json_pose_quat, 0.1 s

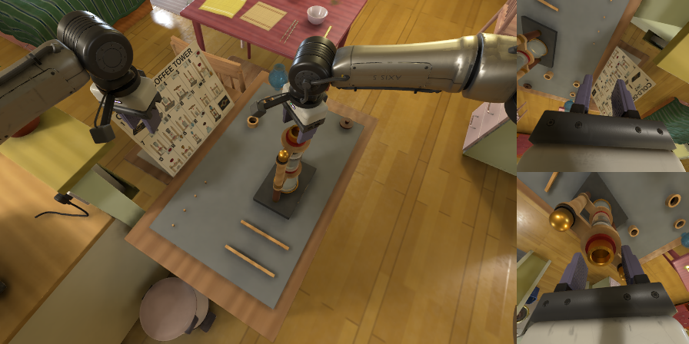R 550 -198 352, 1 1 -100, 97 22 2, 56. L 600 129 417, 0 0 -100, 49 87 0, 33. Base. Head -15 63. Camera 221 -16 838, 43 -11 -89, -25 -97 0
{"right": {"position": [0.550, -0.198, 0.352], "rotation": [0.003, 0.624, 0.782, 0.008], "gripper": 0.056}, "left": {"position": [0.600, 0.129, 0.417], "rotation": [0.001, 0.256, 0.967, 0.002], "gripper": 0.033}, "base": [0.000, 0.000, 0.000], "head": [-0.255, 1.105]}

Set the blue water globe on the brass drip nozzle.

{"right": {"position": [0.577, -0.194, 0.369], "rotation": [0.004, 0.617, 0.787, 0.006], "gripper": 0.064}, "head": [-0.252, 1.105]}
